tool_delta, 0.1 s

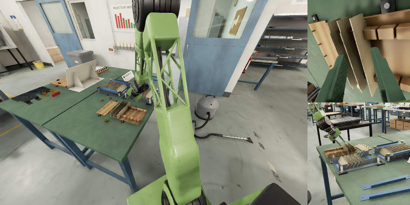R -216 537 721, -53 82 20, 77 57 -29, 36. Base. Camera 628, 0 60 80, 100 0 0

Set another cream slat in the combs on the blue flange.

R465502494510500500500 B500500500
